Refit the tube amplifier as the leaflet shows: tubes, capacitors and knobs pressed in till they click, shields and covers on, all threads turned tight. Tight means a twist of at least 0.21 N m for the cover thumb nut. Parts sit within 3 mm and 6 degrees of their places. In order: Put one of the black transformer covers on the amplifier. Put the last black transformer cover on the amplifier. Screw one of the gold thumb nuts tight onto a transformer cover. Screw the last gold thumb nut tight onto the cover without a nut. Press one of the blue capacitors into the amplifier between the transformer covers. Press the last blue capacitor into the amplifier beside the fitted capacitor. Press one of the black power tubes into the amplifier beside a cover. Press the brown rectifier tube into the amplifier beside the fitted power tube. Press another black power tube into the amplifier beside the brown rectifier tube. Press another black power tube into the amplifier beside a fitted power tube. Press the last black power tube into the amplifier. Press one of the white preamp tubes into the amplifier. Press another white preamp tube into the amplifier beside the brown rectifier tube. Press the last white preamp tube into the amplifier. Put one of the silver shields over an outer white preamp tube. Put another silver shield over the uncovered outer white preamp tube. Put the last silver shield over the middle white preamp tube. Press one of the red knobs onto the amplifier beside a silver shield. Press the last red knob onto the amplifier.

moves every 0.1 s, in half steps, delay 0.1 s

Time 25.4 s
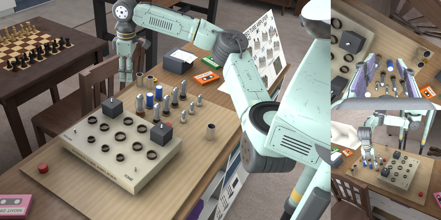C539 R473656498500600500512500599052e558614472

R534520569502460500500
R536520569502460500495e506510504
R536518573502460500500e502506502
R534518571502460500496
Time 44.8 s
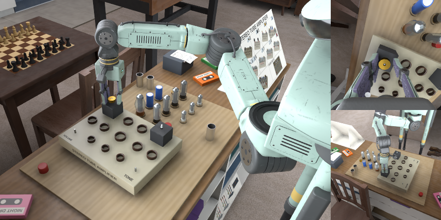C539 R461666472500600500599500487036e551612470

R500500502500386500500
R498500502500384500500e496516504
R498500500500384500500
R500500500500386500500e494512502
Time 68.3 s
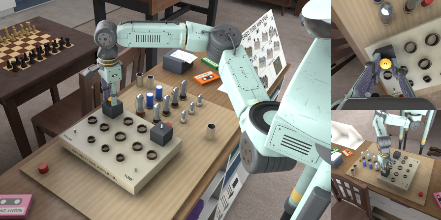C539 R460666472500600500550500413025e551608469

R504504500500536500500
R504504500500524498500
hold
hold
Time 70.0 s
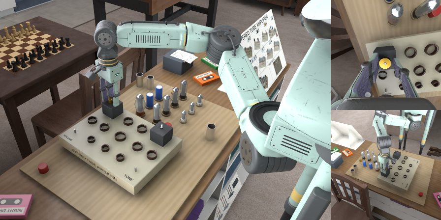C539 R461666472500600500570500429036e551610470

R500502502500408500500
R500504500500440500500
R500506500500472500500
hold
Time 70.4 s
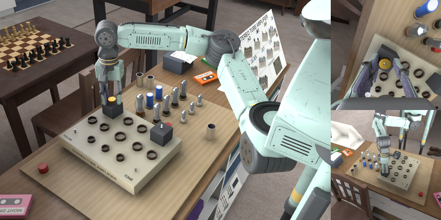C539 R461666472500600500599500486036e551614471

R500506500
hold
R500506500500500500500
R500506500500500500490
R500506500500502500490
R500506500500506500490
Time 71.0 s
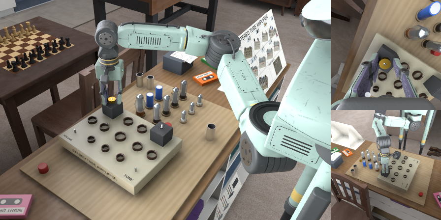C539 R461666472500600500600500492036e551614471

R498506500500520500490
R500506500500532500487
R502506500500540500500e502490498
R502506502500542500500
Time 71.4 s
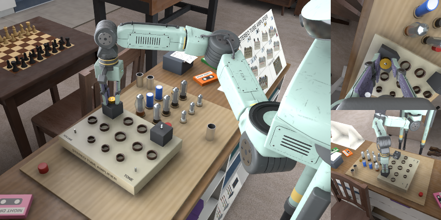C539 R461666472500600500599500484026e551614471

R502506502500542500500
R502504502500542500500
R502504502500534498500
R502504502500524498500
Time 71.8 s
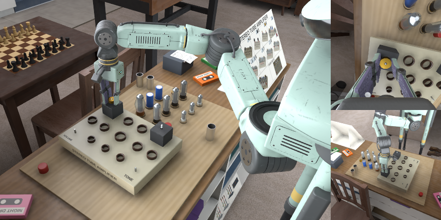C539 R461666472500600500590500456025e551612470

R504504502500518500500
R504504502500518500500e504490498
R504504502500518500500
R504504502500518498500
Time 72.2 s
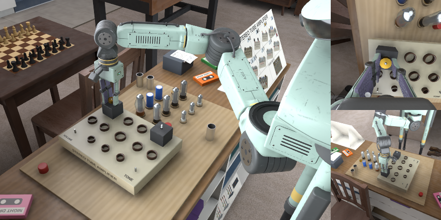C539 R460666472499600500584500446025e551611470

R504504502500516498500
R504504502500516498500
R504504502500518498500
R504504502500518498500
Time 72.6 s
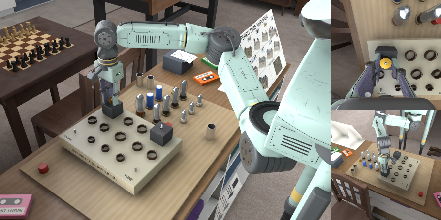C539 R460666472500600500579500439025e551610470

R504504502500518500500
R504504502500518500500
R504504502500518498500
R504504502500518498500
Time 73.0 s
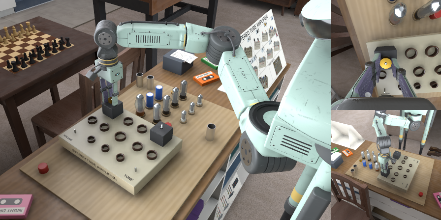C539 R460666472499600500573500431025e551610470

R504504502500518498500
R500500500500496500500
hold
hold
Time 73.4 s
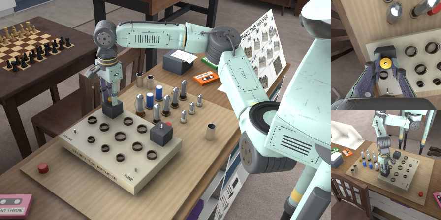C539 R460666472500600500569500427025e551610470

hold
hold
R500500500500500500511
hold
hold
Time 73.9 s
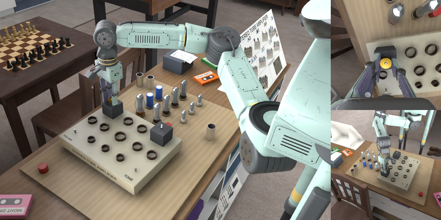C539 R460666472500600500570500429025e551610470

hold
hold
hold
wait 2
R502474502500498500500
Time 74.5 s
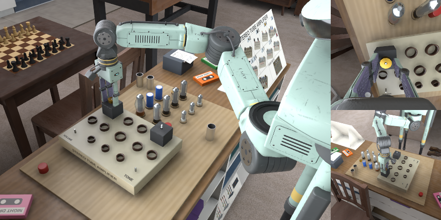C539 R460666472500600500570500429036e551610470

R506450506500496500500
R523438519500484500500e520472493
R541450535500472500500
R553468548500462500500
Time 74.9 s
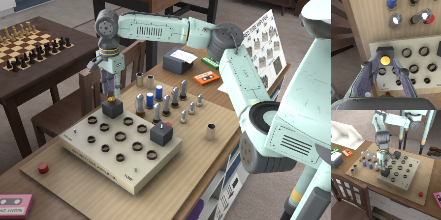C539 R462658473500600500574500432036e552607469

R558490550500460500500
R558504550500460500500
R558506550500460500500e550512508
R560506550500458500500e548510507
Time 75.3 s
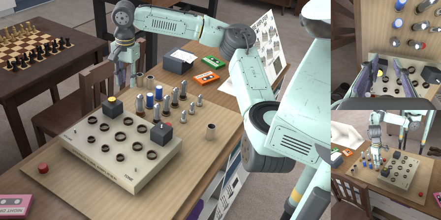C539 R473654483499600500589501455036e562608471

R560506550500458498500e544514507
R558506550500458498500e540516507
R555506548500460500500e542510503
R557506548500460500500
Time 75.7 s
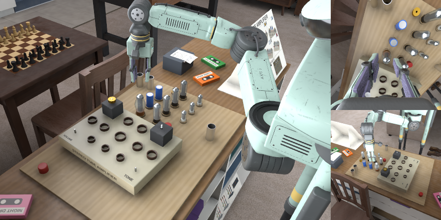C539 R486656495500600499599500486036e572611472

R560506550500458500500
R558506550500458500500
R558506550502460500500
R558504550502460498500e530510499
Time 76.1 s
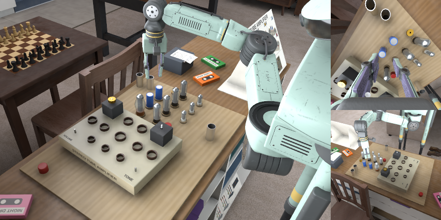C539 R498657505499600499599501516036e580614473

R557504548500460498500e530506497
R558506550500458500500e530508497
R558508550500458500500e528512497
R555518548502460500500e526518499
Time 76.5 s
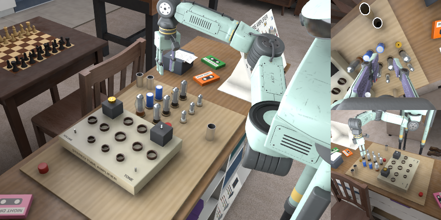C539 R510658516499600499590501543036e586616472

R549530543502464500500e526520499
R535544531500476500500
R516544514500488500500
R504530504
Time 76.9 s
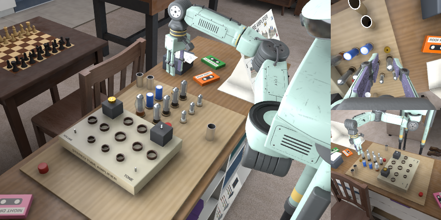C539 R519665523499600499579501561036e591621472

hold
hold
hold
R498518500
R498536500
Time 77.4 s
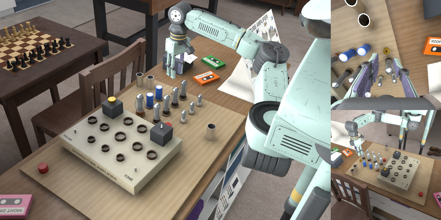C539 R519667523499600500578501562036e592623473

R500560500
R500570500e506530504
R500578500e508530502
R500574500
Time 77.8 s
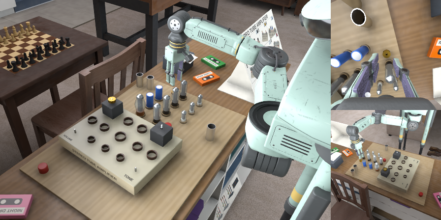C539 R519678523500600499578501562036e593628473

R500560500
R500542500500500500480
R500524500
R500512500
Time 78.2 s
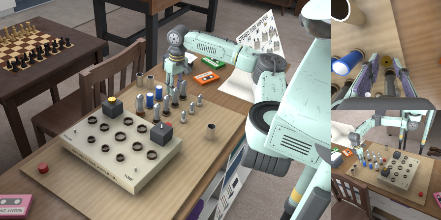C539 R519689523500600500578501562036e594634474

hold
hold
R500476500
R500448500
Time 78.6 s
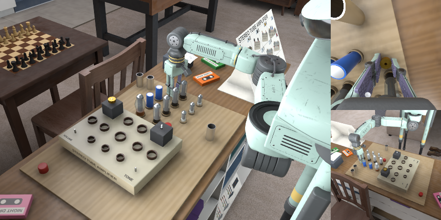C539 R519692523500600499578501562025e594635474

R498416498502498500500e494454498
R498400492500490500500e492444496
R497396474500470500500
R495404454500446500500
